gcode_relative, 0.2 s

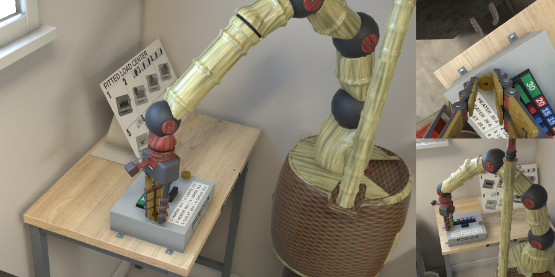R 390 454 94, 0 0 -100, 91 -42 0, 24. Camera -97 1357 975, 32 -78 -53, -90 -43 10

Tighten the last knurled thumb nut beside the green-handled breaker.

G91 G1 X0.1 Y0.1 Z0.8 A0.0 B0.0 C0.0 S39.2
